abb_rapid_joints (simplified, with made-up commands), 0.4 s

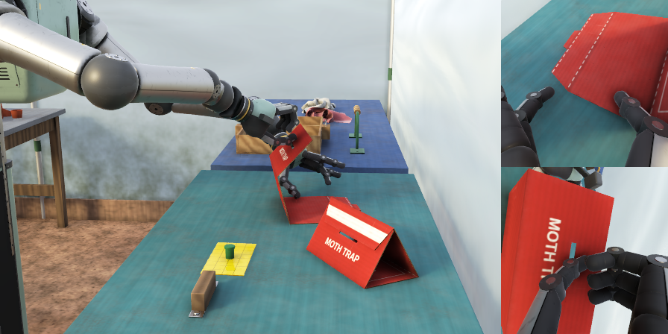R joints 71 26 -89 96 -18 -36 88, 678 87 1009, 69 53 -50, 39 31 87, 0, tips 0 0 145, 23 11 108, 0 11 109, -23 11 108. L joints 34 28 -22 62 -52 -12 100, 726 205 849, 56 -55 -62, -80 -56 -22, 82, tips 0 51 145, 23 -103 129, 0 -49 147, -23 -103 129. Torso joints 787. Base. Camera 768 -1473 1319, -12 96 -24, 99 12 -2
T_ROB_R: MoveAbsJ [70.6,26.0,-88.9,96.0,-18.3,-36.0,87.8], v10, fine, tool0;
T_ROB_R: g_MoveTo 0.0;
T_ROB_R: Set_thumb [0.0,0.1,144.9];
T_ROB_R: Set_index [23.0,10.6,108.3];
T_ROB_R: Set_middle [0.0,11.4,108.6];
T_ROB_R: Set_ring [-23.0,10.6,108.3];
T_ROB_L: MoveAbsJ [34.1,28.4,-22.4,62.2,-51.7,-11.7,99.6], v10, fine, tool0;
T_ROB_L: g_MoveTo 82.2;
T_ROB_L: Set_thumb [0.0,50.8,144.7];
T_ROB_L: Set_index [23.0,-102.7,129.0];
T_ROB_L: Set_middle [0.0,-49.1,146.8];
T_ROB_L: Set_ring [-23.0,-102.8,128.9];
Set_torso [786.8];
Set_base [0.0,0.0,0.0];

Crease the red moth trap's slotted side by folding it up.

T_ROB_R: MoveAbsJ [69.8,29.0,-88.5,104.1,-19.3,-41.0,89.2], v100, fine, tool0;
T_ROB_R: Set_thumb [0.0,0.2,144.9];
T_ROB_R: Set_index [23.0,10.7,108.2];
T_ROB_R: Set_middle [0.0,11.7,108.6];
T_ROB_R: Set_ring [-23.0,10.7,108.2];
T_ROB_L: MoveAbsJ [33.8,28.4,-22.7,62.3,-50.8,-12.0,98.8], v10, fine, tool0;
T_ROB_L: g_MoveTo 79.0;
T_ROB_L: Set_thumb [0.0,47.9,145.0];
T_ROB_L: Set_index [23.0,-103.1,129.0];
T_ROB_L: Set_middle [0.0,-49.1,147.1];
T_ROB_L: Set_ring [-23.0,-103.1,129.0];
Set_base [0.0,0.1,0.0];
